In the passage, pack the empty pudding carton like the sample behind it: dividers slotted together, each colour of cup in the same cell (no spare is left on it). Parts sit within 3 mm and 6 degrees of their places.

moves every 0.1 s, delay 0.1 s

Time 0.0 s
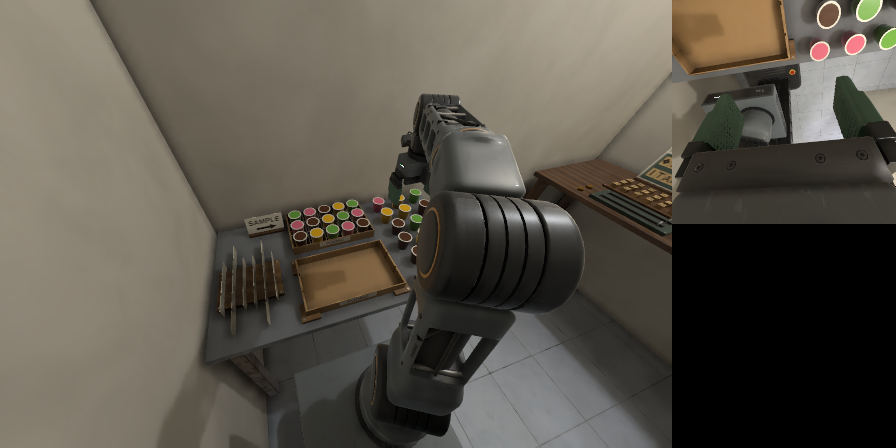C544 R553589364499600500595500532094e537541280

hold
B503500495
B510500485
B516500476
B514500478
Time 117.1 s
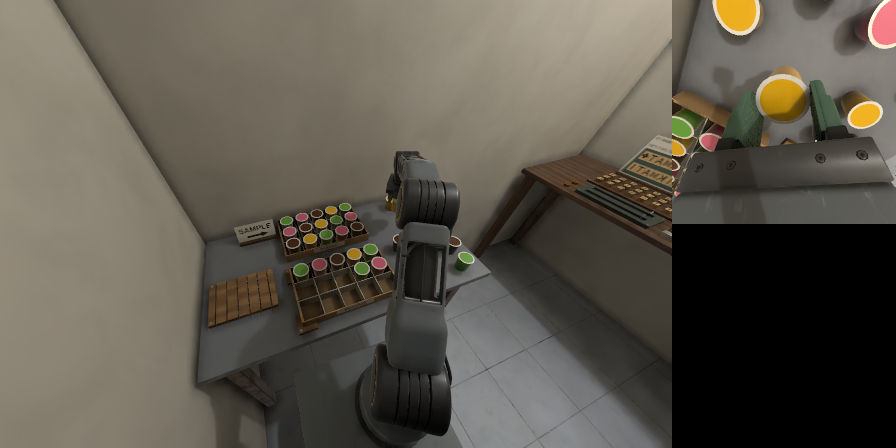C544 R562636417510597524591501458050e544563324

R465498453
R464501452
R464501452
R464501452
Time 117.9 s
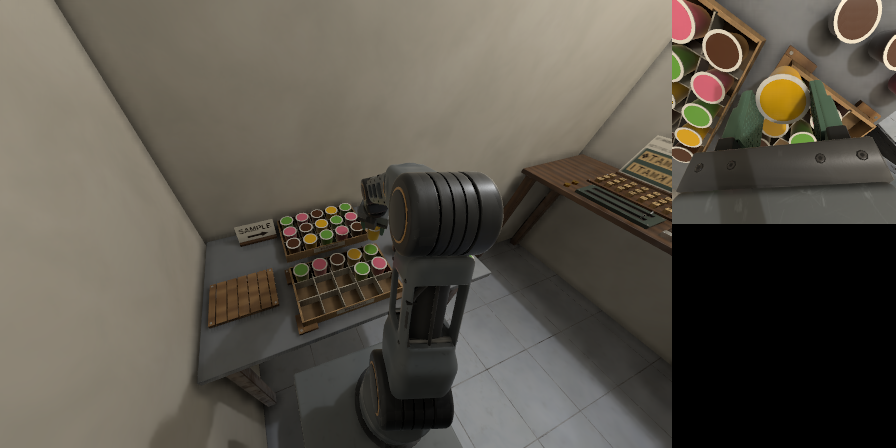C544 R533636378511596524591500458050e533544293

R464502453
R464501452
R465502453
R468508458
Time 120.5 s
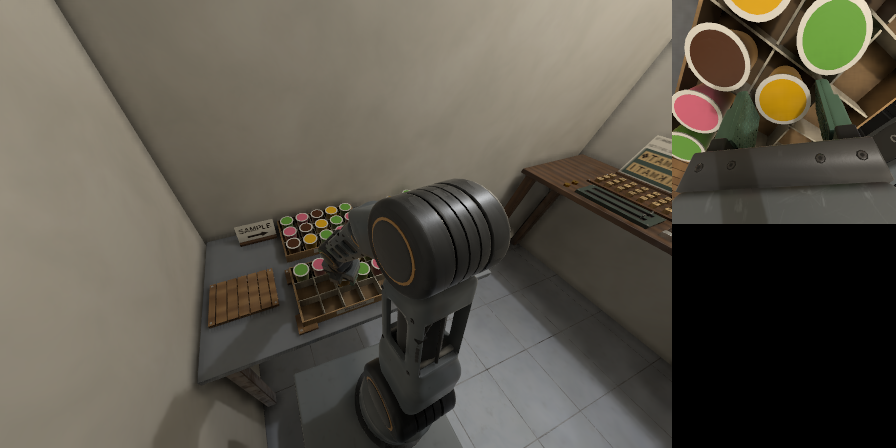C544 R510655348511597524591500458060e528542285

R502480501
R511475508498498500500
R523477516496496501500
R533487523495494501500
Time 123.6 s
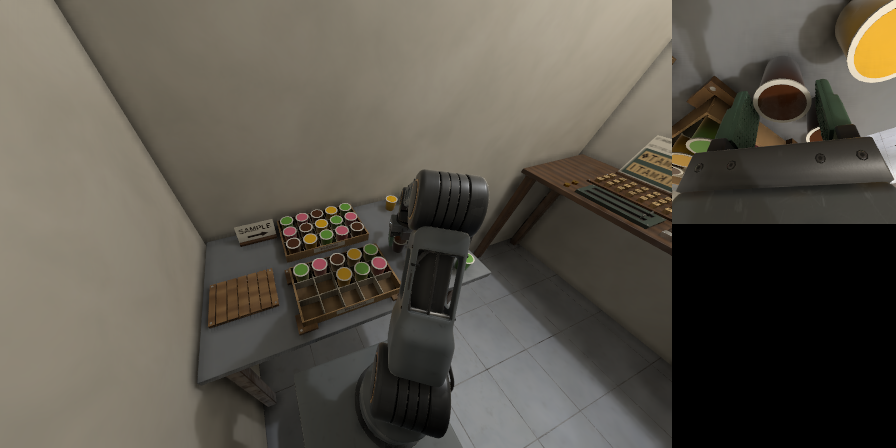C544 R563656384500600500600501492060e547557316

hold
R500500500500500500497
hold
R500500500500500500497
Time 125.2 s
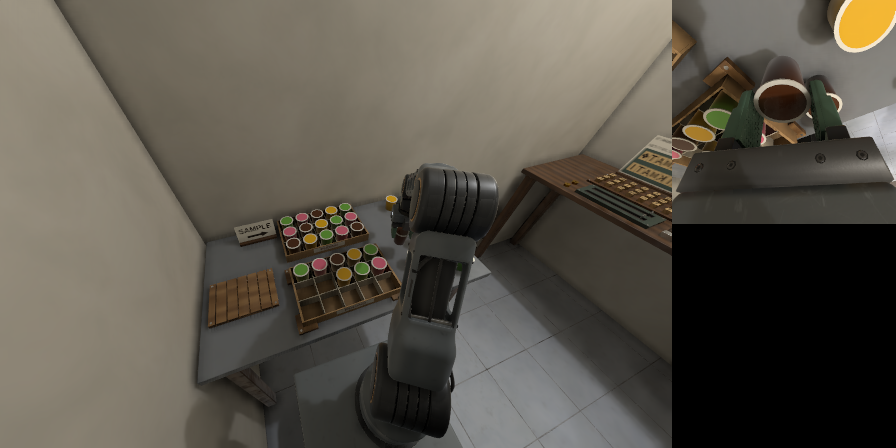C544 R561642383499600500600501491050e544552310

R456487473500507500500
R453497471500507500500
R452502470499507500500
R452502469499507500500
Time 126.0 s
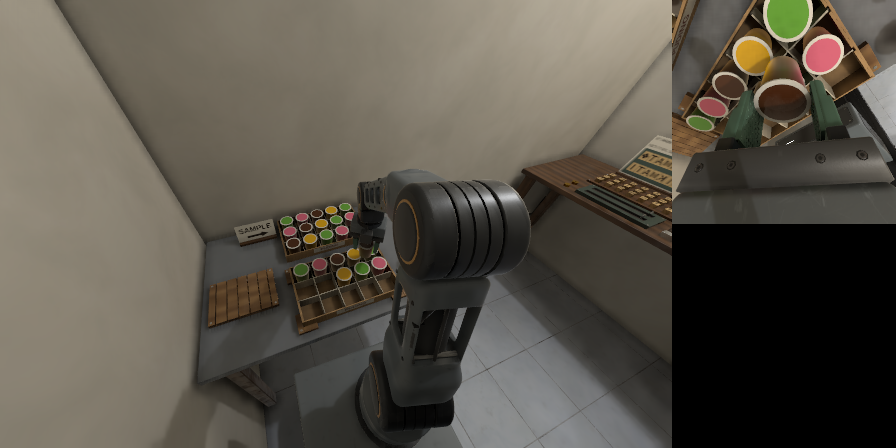C544 R522635359500600500596500471050e532541285

R452502470500508500500
R452503471499507501500
R457510474499506501500
R466518479500505501500
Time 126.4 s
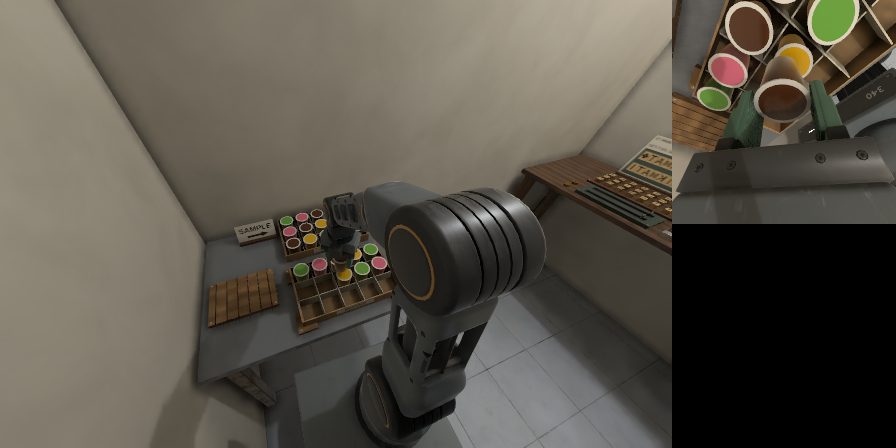C544 R502636346500600500592500462050e530541280

R479522487
R492521495
R499514499499501500500
R500505500
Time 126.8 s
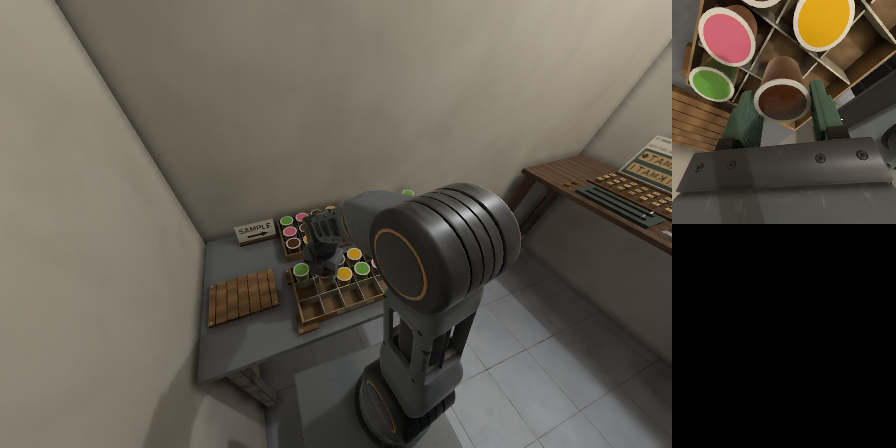C544 R495644342500600500591500458050e528541283

hold
hold
R500508500
R500516500
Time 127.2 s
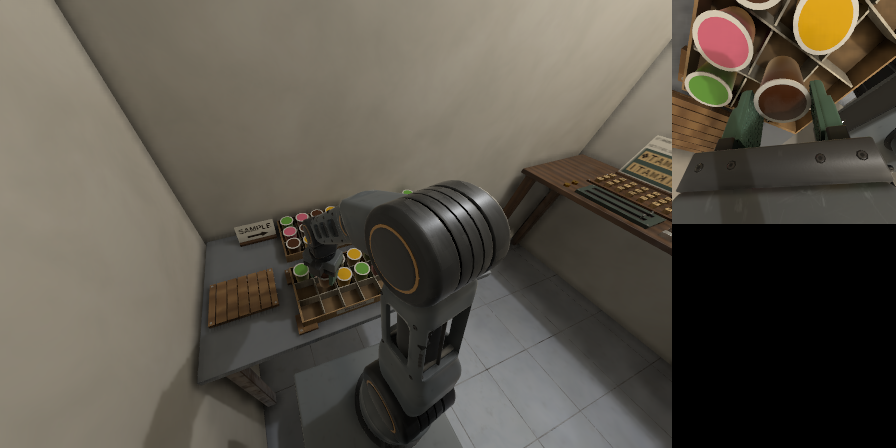C544 R495645342500600500591500458050e527542284

R499521500
R499519501
R500515500
R501510500501500500510
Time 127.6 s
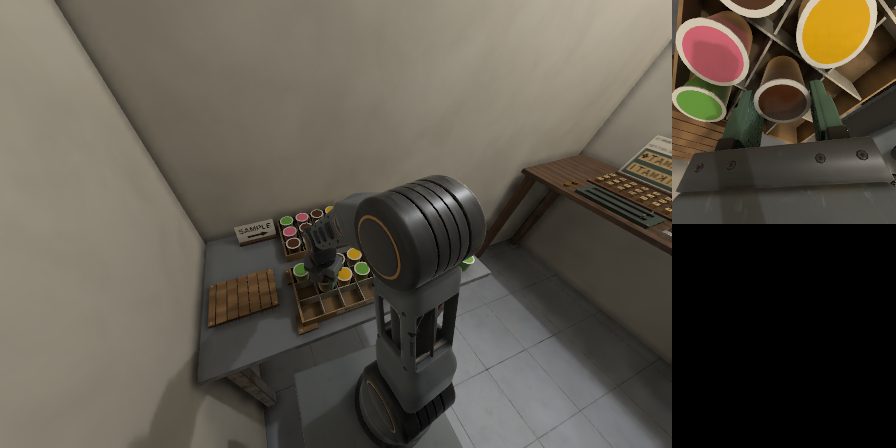C544 R495654342500600499591500458050e524543290

hold
hold
hold
hold
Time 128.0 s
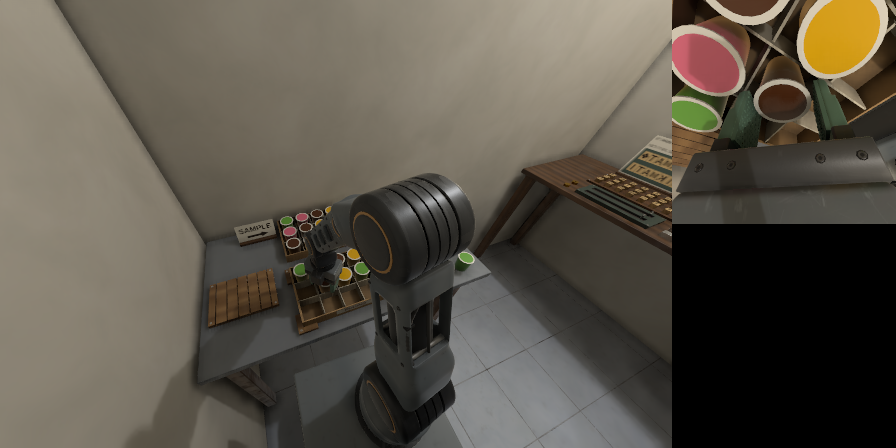C544 R495655342500600500591500457060e523544290

hold
R500489500500500500504
R502479502
R512474509
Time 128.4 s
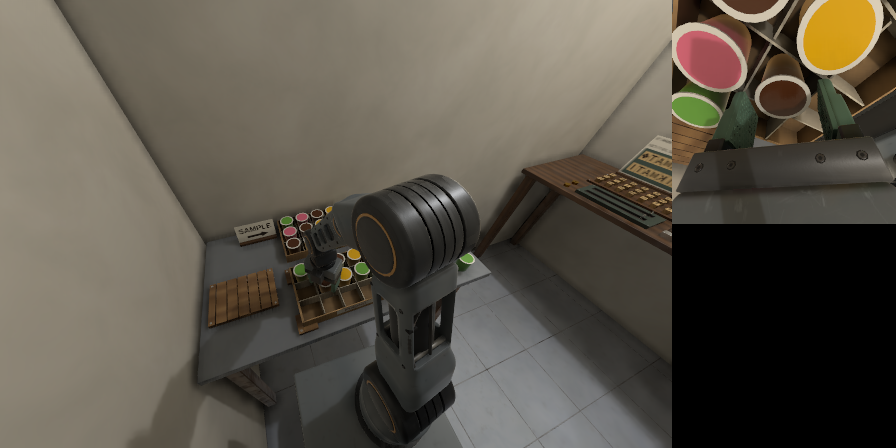C544 R495651342500600501591500458064e525543287

R525478518501500499500
R537487527502500499500
R542496531503500499500
R544501533503500498500
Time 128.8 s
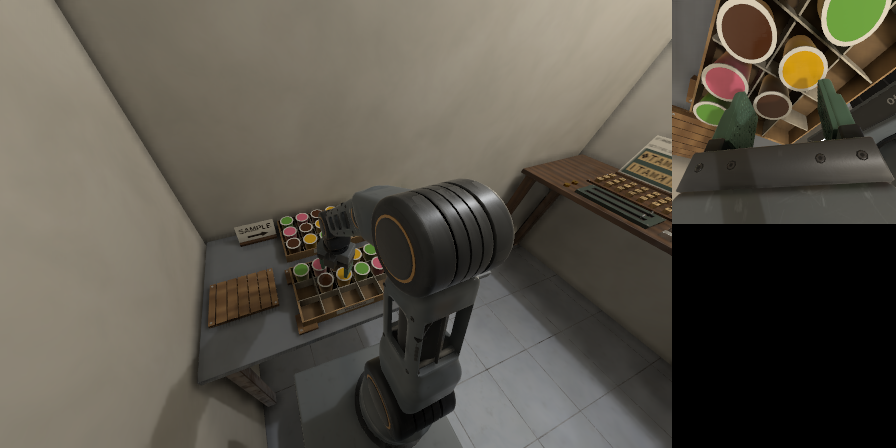C544 R509645352500600503591501458064e529542287

R545502534503500498500
R545502533503500498500
R545502533504500498500
R546502534504500498500
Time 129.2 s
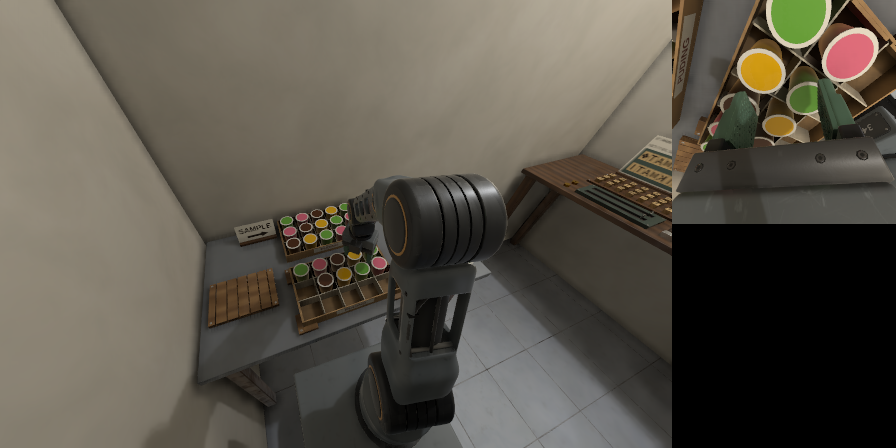C544 R527646365502600507591501458064e533544294

R546502534503500498500
R545502534503500498500
R545501534504500498500
R545501534504500498500
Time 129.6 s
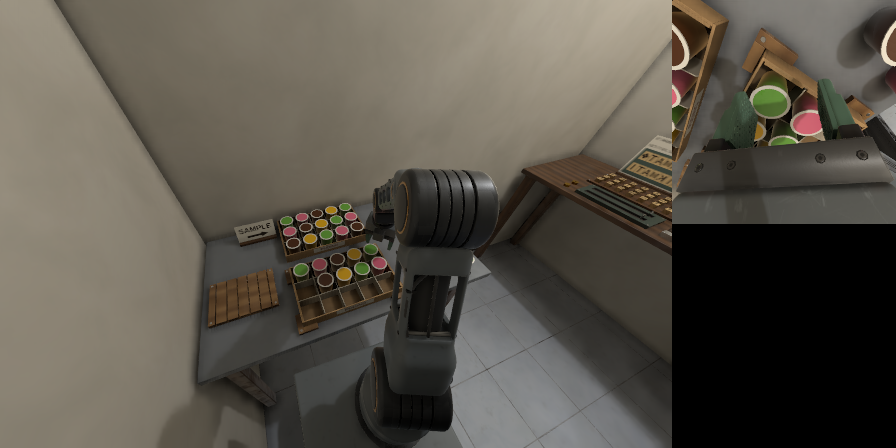C544 R544646378504599511591501458064e536547301

R545502534503500498500
R545502534503500498500
R546502534504500498500
R545502534504500498500
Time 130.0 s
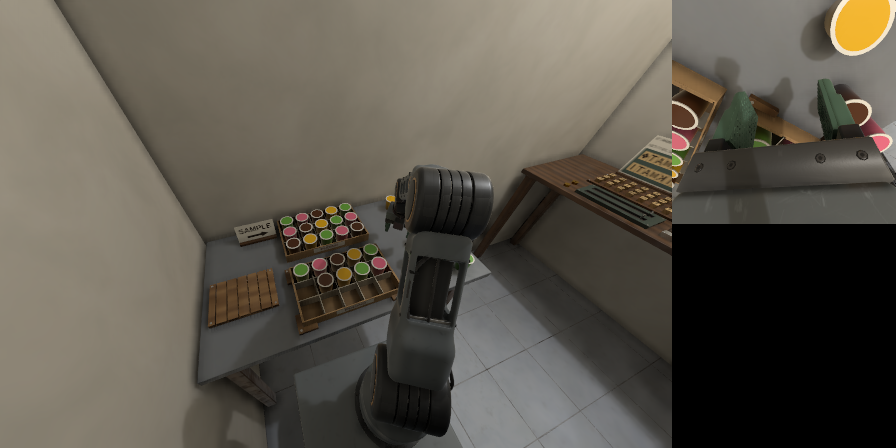C544 R563646391506599515591501458064e543553311

R545502534503500498500
R546502535503500498500
R545502534503500498500
R543502532504500498500
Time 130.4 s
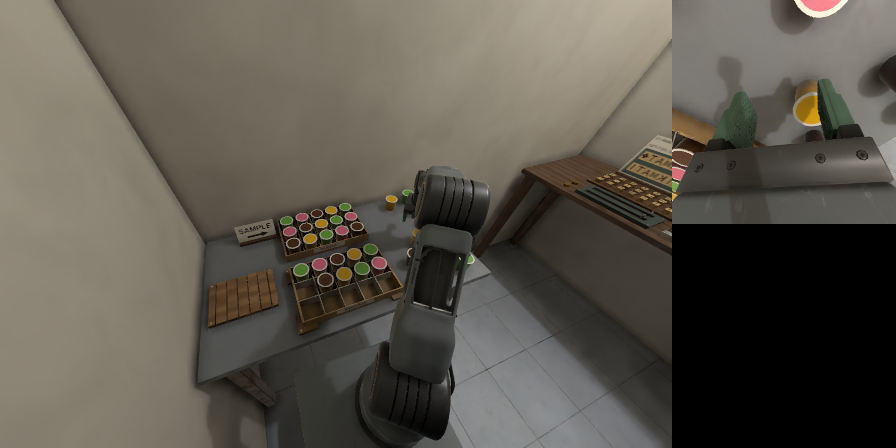C544 R582647405508598519591501458064e552561321

R539502530
R530502523503500499500
R521502517
R510500508
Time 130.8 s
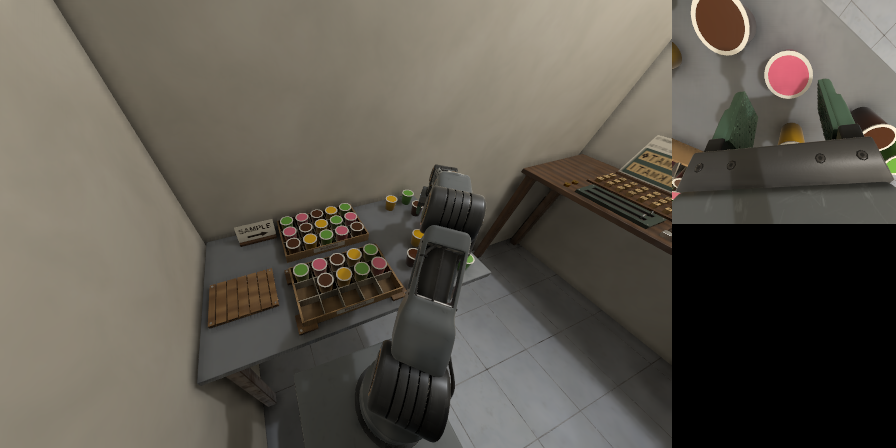C544 R596648416510597523591501458064e559573328

hold
hold
hold
R500509501500500499497
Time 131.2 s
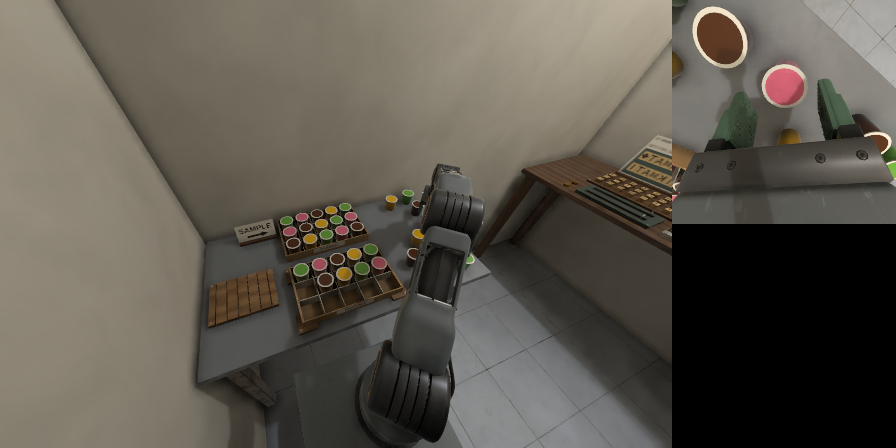C544 R598648417510597524591501458064e561576330

R500517501500500499496
R500520500500500500500
R500516500
R500508500
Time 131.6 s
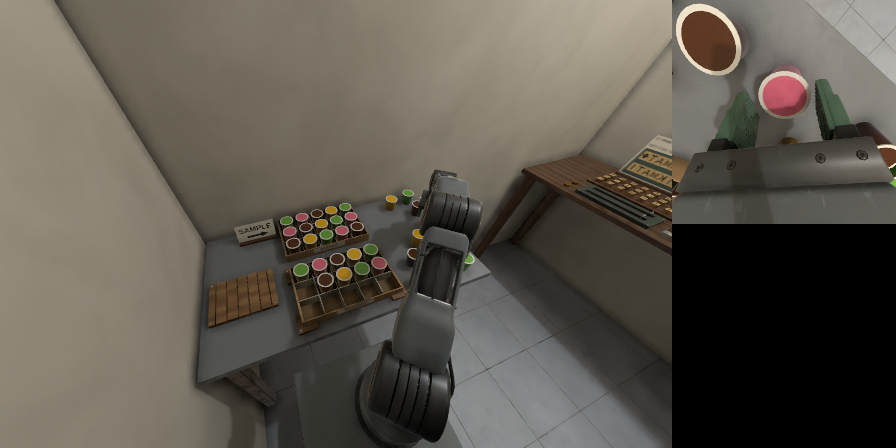C544 R598654417511597524591500458060e561578331

R500503500
hold
R500500500500500500497
R500500500500500500496
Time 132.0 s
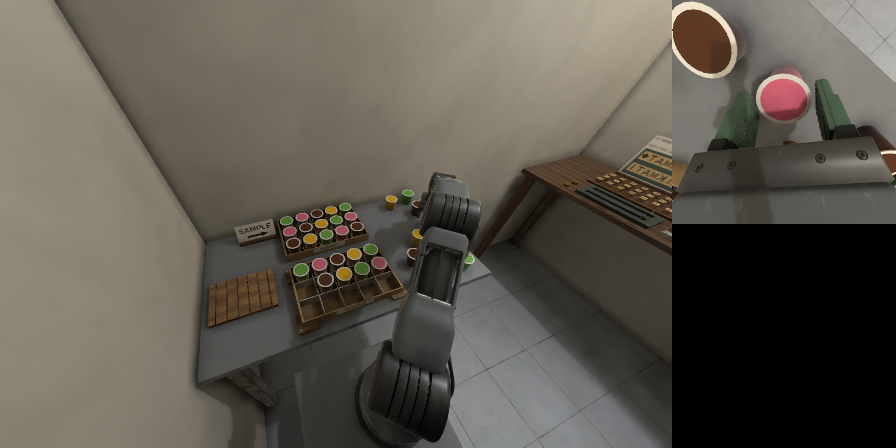C544 R598655417511597524591500458057e561579331

R500500500500500500497
hold
R500500500500500500497
hold
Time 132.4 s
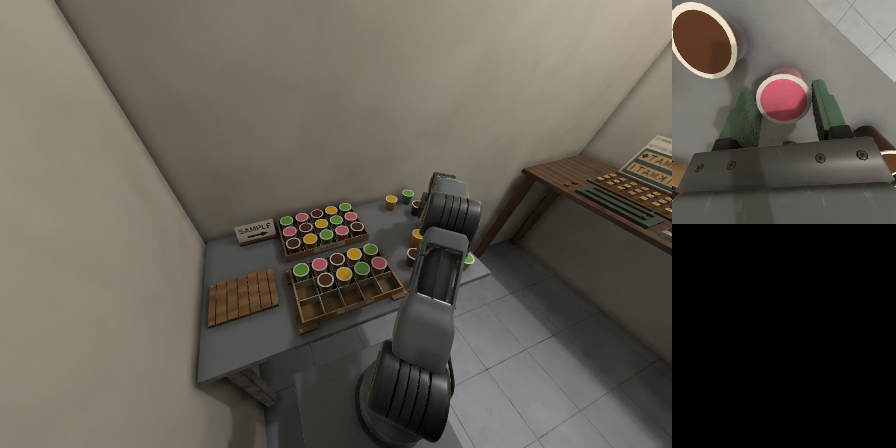C544 R598655417511597524591500458051e561579331

R500500500500500500497
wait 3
R500488500
R500475499
R497459498
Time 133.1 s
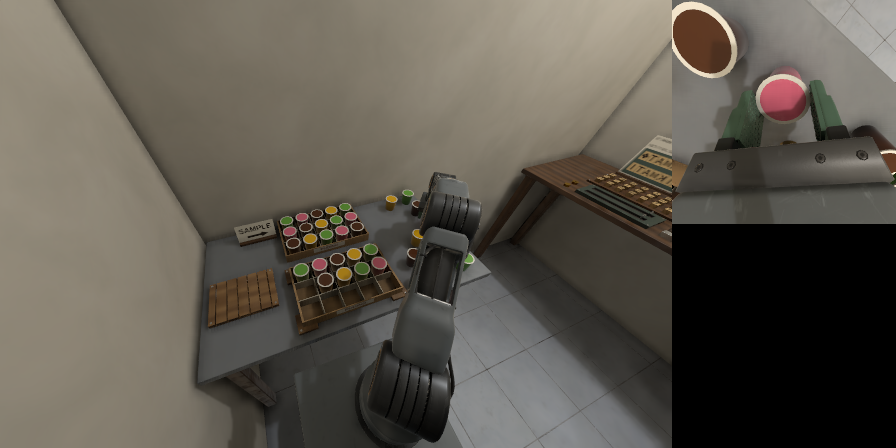C544 R598652417511597524591500458050e561577330

R492453495
R479458486
R466472476
R456486470
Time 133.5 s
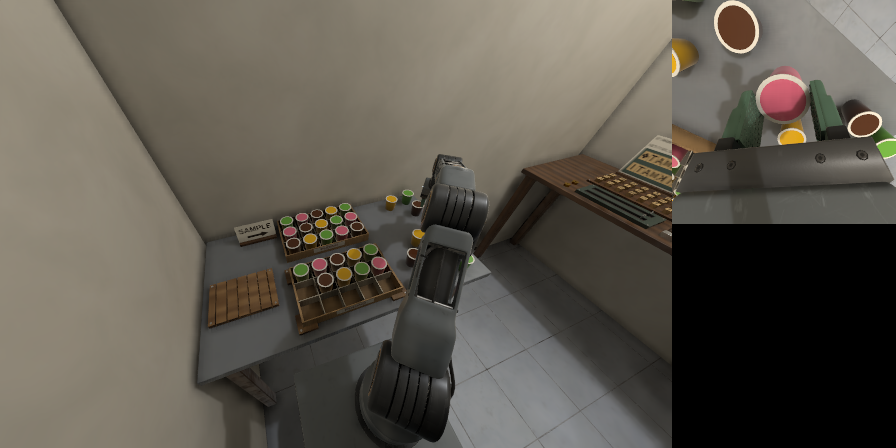C544 R594637415511597524591501458050e558569326

R452496467
R451501466
R451502466
R451501466
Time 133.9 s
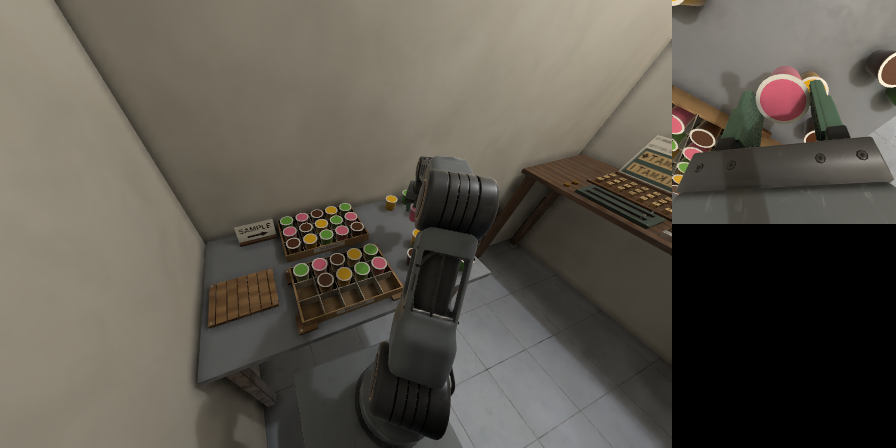C544 R573633400511596524591500458050e545552310

R452501467
R452501467
R452502467
R452502467
